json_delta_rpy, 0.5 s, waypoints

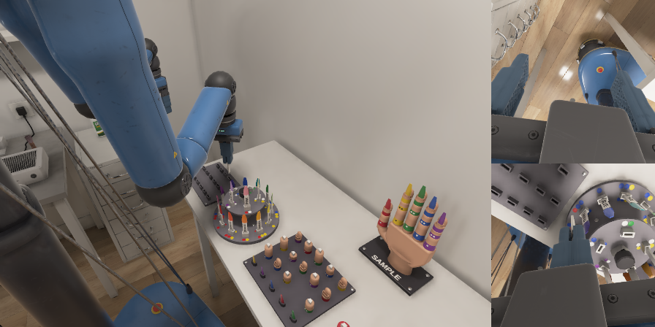R 398 -38 155, 0 1 -100, 54 -84 -1, 2. L 444 425 173, 0 0 -100, 9 -100 0, 94. Base. Camera -40 -596 634, 55 60 -58, 71 -70 -5

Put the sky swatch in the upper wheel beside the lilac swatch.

{"right": {"position": {"x": -36.8, "y": -62.1, "z": -6.2}, "rotation": {"roll": -0.4, "pitch": -0.2, "yaw": -29.4}, "grip": 0.00}, "left": {"position": {"x": -0.2, "y": 0.1, "z": 0.1}, "rotation": {"roll": 0.1, "pitch": 0.0, "yaw": 0.0}}, "base": {"forward": -0.1, "left": 0.0, "turn_left": 0.0}}
